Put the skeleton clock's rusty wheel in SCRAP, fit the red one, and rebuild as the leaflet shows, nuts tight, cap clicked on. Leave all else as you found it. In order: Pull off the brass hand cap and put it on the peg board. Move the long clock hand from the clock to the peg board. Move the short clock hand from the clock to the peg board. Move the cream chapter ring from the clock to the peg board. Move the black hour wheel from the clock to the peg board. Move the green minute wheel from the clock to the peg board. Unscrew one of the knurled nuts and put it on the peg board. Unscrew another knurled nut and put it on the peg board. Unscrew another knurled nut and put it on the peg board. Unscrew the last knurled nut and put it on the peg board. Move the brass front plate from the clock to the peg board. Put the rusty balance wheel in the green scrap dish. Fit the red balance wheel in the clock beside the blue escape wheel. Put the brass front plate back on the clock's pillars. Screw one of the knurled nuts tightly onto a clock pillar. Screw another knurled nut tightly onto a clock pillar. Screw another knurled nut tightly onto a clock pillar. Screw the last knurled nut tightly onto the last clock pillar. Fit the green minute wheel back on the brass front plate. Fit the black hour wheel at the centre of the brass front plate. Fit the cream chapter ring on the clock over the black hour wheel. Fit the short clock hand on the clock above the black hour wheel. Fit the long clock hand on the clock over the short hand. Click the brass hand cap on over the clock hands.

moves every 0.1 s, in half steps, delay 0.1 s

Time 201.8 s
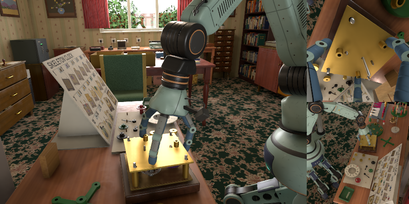C519 R504570366480598495405479478118t500435647i559533647m441533647e578462412

Ri471485499m529485499
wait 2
R503494501
R503488501
R502478499
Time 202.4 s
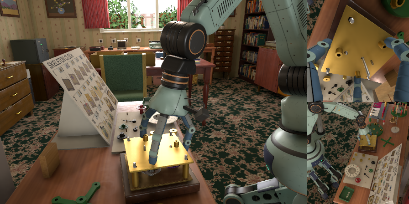C519 R504569366480598495405479478115t500437648i558532647m441532647e578462412

R503466501
R503460501
R503460501
R502458499i471486500m530487500
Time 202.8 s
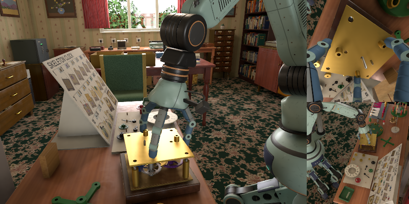C519 R504565366480598495405480478115t500436648i558532647m441532647e579461413

R503458501
R503460505
R504464512
R505472527498502501500
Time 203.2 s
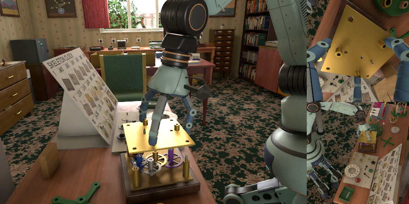C519 R504557367480598495405480478115t500436648i559532647m442532647e582459415

R506482542498504501500
R509484556501504502500
R511486564501504502500i470488499m528487499
R511490573500504500500
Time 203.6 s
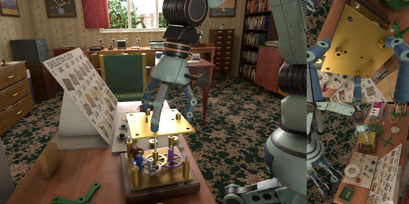C519 R505553375480598495404479480115t500436648i559531647m442532647e587457420

R512496579500504500500
R514498586501504502500
R515500589501506502500
R514514586502506499500
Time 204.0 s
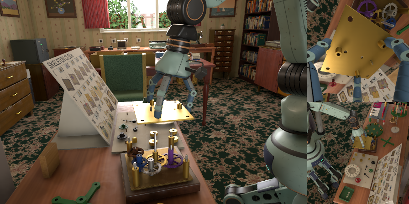C519 R508553392479598496404479483115t500436648i558532647m442532647e594454426

R511532576502506499500
R508550554
R506560533501504502500
R503562514501504502500
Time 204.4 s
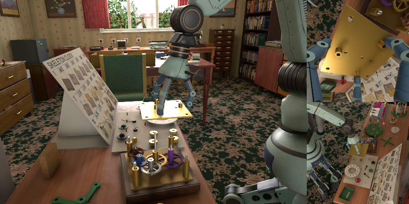C519 R510560408480598497403479486115t500436648i558532647m442532647e596453429

R502558504500504500500
R502550499500504500500
R500540500
R502532499
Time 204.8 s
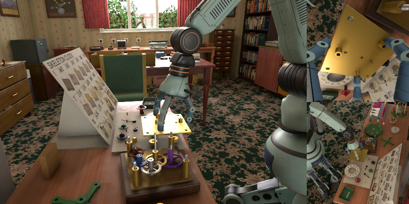C519 R511574410480598497403480489115t500436648i558532647m442532647e589456428

R500526500
R500520500
R503514501
R503506501m530488499
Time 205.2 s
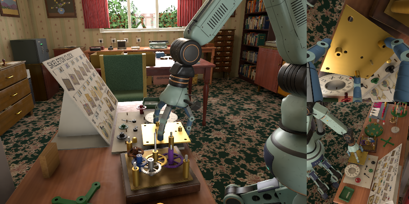C519 R511581410480598497403479489115t500436648i558532647m442531647e584458427

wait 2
R500498500
hold
R500500500
R500502500
R500504500
R500496500
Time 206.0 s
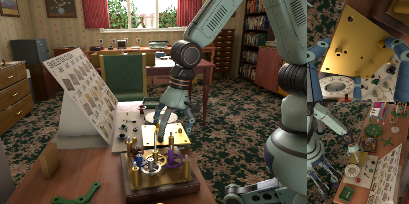C519 R511582410479598497403479489115t500436648i558532647m442532647e583458427

hold
hold
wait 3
Rt500514501i472488500m528488500
R500500500t500507501i486494501m514494501
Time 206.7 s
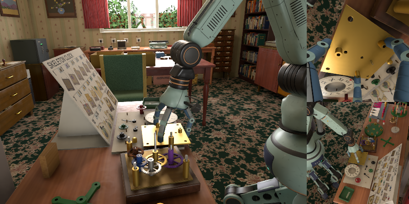C519 R511582410479598497403479489116t500435648i559532647m442532647e584458427

Rt500499500i501500500m499500500
Rt500498500i502501500m498501500
Rt500496500i503502500m497502500
Rt500490499i507505500m493505500
Ri506505500m494505500
Ri503503500m497503500
Ri499501500
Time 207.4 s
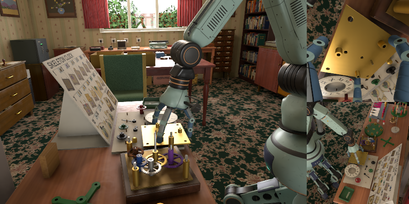C519 R511582410479598497403479489135t500426647i566537647m434537647e584458427

Ri499500500m501500500
hold
hold
hold
R500490500
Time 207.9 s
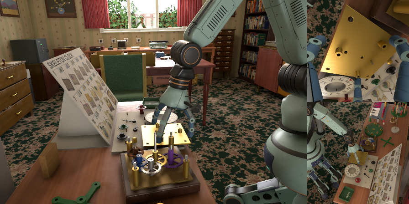C519 R511582410479598497403479489136t500424647i566538647m434538647e584458427

R500478500
R502470499
R500470500
R500478500
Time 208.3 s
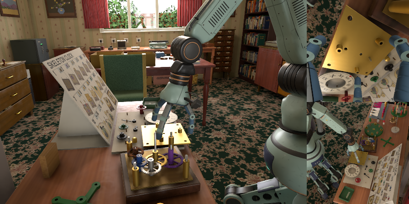C519 R511578410479598497403479489136t500424647i566538647m434538647e586457427

hold
hold
R500496500t500501500i499500500
R500478500501506497500t500512500i490494500m510495500
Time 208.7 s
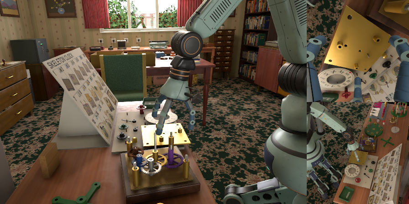C519 R511575410479598497403479489136t500424647i566538647m434538647e588456427

R499458498500514496500
R496436493499522494500t500509500i490495500m509495500
R489424483501528493500t500505500i490495500m509495500
R478426462500532491500t500504500i490495500m509494500
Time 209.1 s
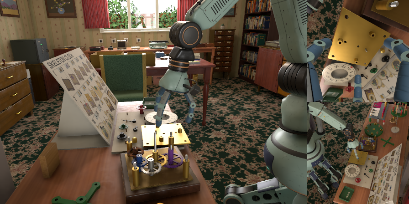C519 R511566409482598499402482499113t500435647i556532647m444533647e592455428

R466444439499532489500t500505500i490494500m509495500
R455468424499532489500t500507500i490494500m510494500
R448488414497534490500t500508500i490494498m510495500
R446498411495534491500t500508500i490494494m510494496
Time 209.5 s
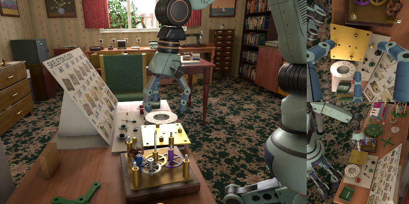C519 R504554398489599503403489523091t500442647i544526647m455526647e586457424

R449502412495534491500t500508499i490494489m510494491
R450506413495534491500t500508500i489494488m511494487
R453514419496532493500t500511494i490494492m510494490
R466524443495524496500t500512491i490494496m510494494
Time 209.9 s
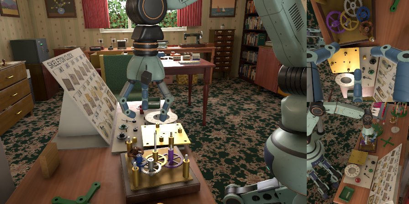C519 R493554378497600502412496548063t500452646i530517636m469518638e571466413

R480528467496518497500t500512488i492495499m509495498
R491518487497510499500t500512491m505497499
R498506496t500509495i496498500m505497500
R500500500t500507498
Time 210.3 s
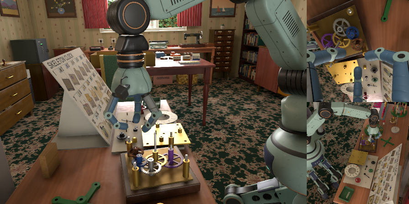C519 R488559370500600501420500560036t500468634i520511633m479512633e563473408

Rt500505500
Rt500504500
Rt500503500
R500504500t500504499i497498498m503498498
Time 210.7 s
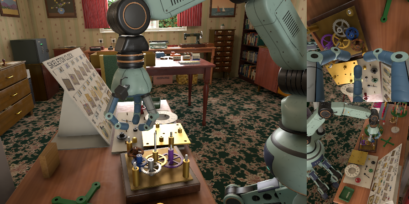C519 R488559370500600500420500560027t500476633i518510633m482510633e563473408

R500522500t500501499i498499499m502499499
R501544502t500503498i496497497m505497497
R500560500t500501501i502501501m499501501
R500564500t500501501
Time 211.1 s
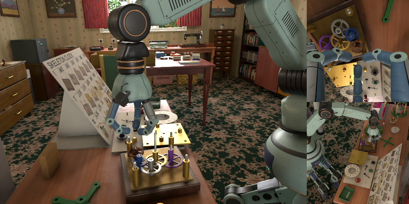C519 R488564370500600500420500559021t500479632i515509631m485509631e562474408

R500552500
R500538500
R500520500
hold
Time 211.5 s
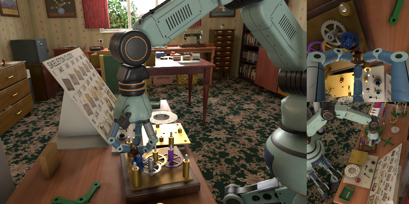C519 R488575370500600500420500559024t500480633i517510633m483510633e559477406

hold
hold
Rt500505500i496498500m504497500
hold
Rt500505500i496497500m504497500
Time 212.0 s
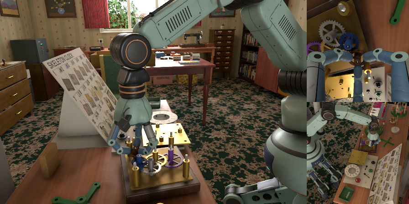C519 R488576370500600500420500559022t500481633i517510633m484509633e559477406

Rt500504500i496497500m505498500
Rt500504500i496497500m505498500
Rt500499500i495498500m505497500
R500500500t500500499i499500499m501499499
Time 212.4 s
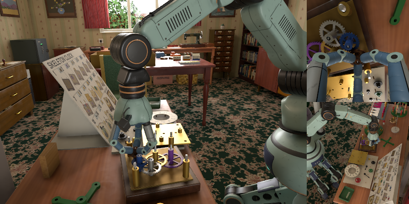C519 R488576370500600500420500559011t500487633i512507633m489507633e559477406

Rt500504497i495498496m505497495
Rt500508495i492496493m509495492
Rt500509495i489494492m511494492
hold
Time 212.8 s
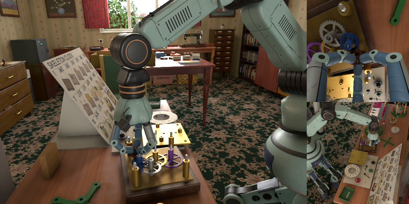C519 R488576370500600500420500559009t500487632i511506632m490506632e559477406

Rt500507496
hold
Rm510494492
hold
R500496500
R500486500
R500472500
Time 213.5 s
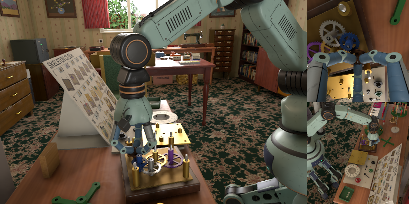C519 R488576370500600500420500559008t500488632i511506632m490506632e559477406

R500462500
R500458500
R500458500
R500460500
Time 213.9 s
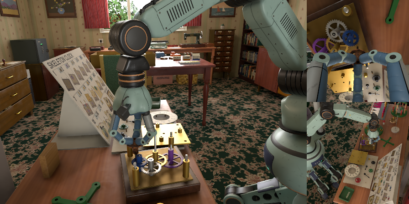C519 R488568370500600500420500559008t500488632i511506632m490506632e561475407

R500462500
R501464502
R501466502
R501464506
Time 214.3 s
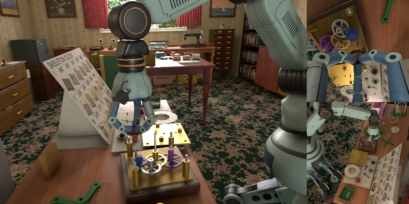C519 R488561370500600500420500559008t500488632i511506632m490506632e563473408

R502456533
R505452565
R507466591
R507486607
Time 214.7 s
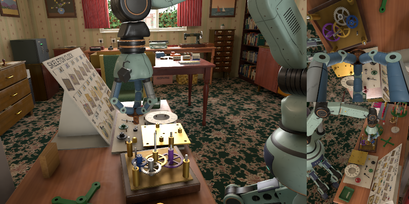C519 R489551379499600500420500559008t500488632i511506632m490506632e567470412

R506498614
R507500612
R507500612
R508498613
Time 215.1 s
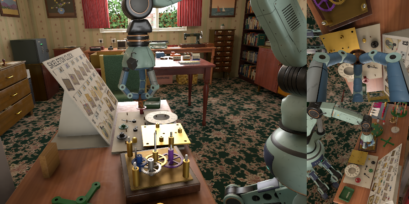C519 R490550404500600500420500559008t500488632i511506632m490506632e572465422

R507498612
R508500613
R506500614
R505500613
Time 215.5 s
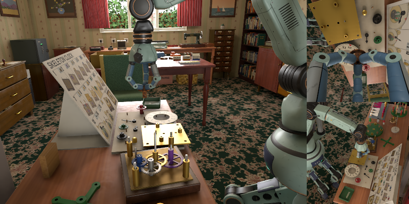C519 R492550429500600499420500559008t500488632i511506632m490506632e576462429

R506500614
R508500613
R507500612
R506500614
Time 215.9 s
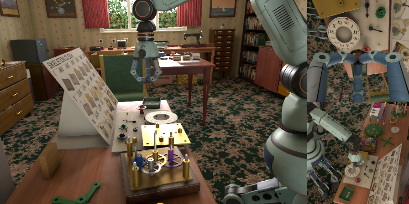C519 R493551454500600499420500559008t500488632i511506632m490506632e576463436

R507500612
R507502612
R506508610
R506522605
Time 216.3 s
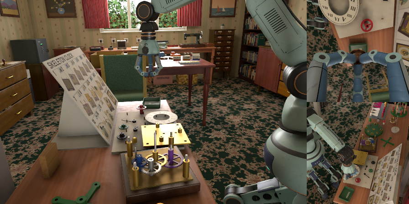C519 R495551479500600499420500559008t500488632i511506632m490506632e574466444

R504548584
R502574555
R501590527
R500596509
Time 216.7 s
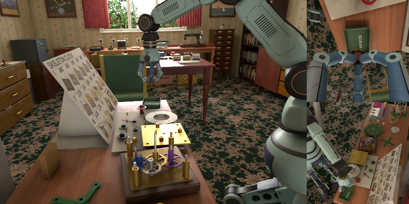C519 R496563495500600499420501560008t500488632i511506632m490506632e569472453

R500586500
R501570497
R500546500
R500528500
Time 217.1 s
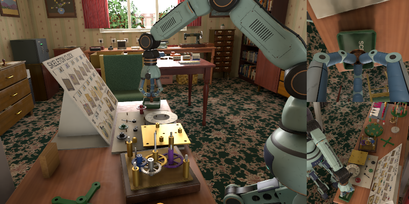C519 R496581495501600500420501559008t500488632i511506632m490506632e564478456

R500512500
hold
hold
Rt500503498i495497497m505497497
Rt500500501i499500500m501500500
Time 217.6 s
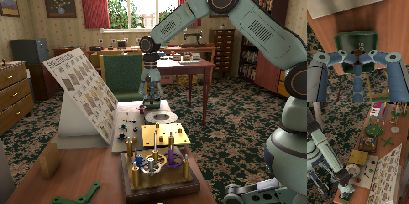C519 R496583495500600500420500559008t500488632i511506632m490506632e563479456

Rt500498500i502501500m498501500
Rt500496500i504502500m497502500
Rt500493500i506504500m493504500
Rt500493500
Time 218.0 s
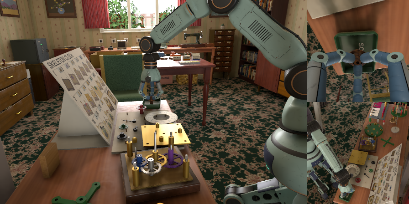C519 R496583495500600500420500559014t500484632i513507632m488507632e563479456

Rm495503500
Rm496502500
Rt500500501
Rt500501501m500500501
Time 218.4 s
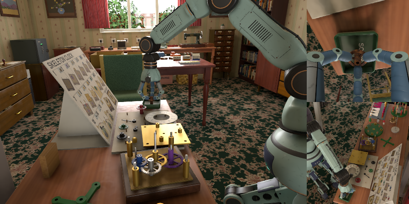C519 R496583495500600500420500559026t500479632i517510632m482511632e563479456

R500488500
R500470500t500501500
R497452490500504500500
R492442472500510500500
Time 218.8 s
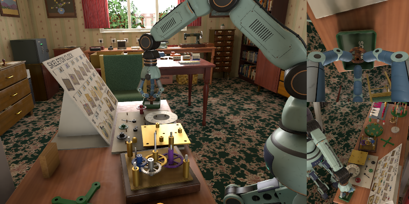C519 R496579495500600500420500560025t500480633i517510632m482510633e564478456

R481448447500518500500
R471468420500524500500
R467490402500526500500
R466500396498526501500
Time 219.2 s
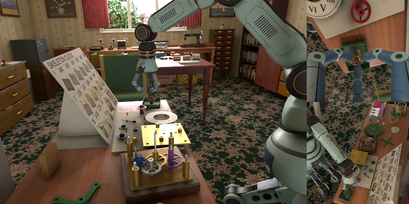C519 R491570481500600500429500571025t500480633i517510632m482510633e566474450

R471508411497522499500
R480516441499516498500
R489516465500510500500
R495508487
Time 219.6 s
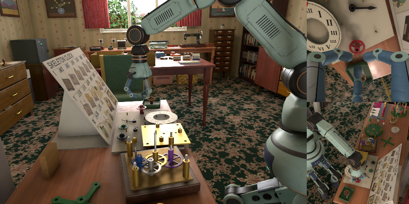C519 R486572465501600500440500580025t500480633i517510632m482510633e563474443

R498502496498502501500
R500500500
hold
R501512502
